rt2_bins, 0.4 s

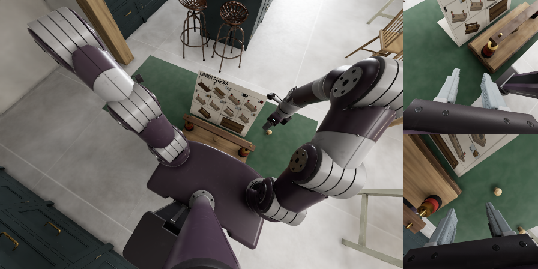R 420 -151 227, -1 1 -100, 92 -40 -1, 56. L 236 429 272, 37 -44 -82, -77 -64 0, 42. Base. Camera -9 27 860, 32 16 -93, 45 -89 0

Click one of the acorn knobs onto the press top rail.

0 166 89 97 128 128 110 102 128 128 128 128 128 128 140 128 128 128
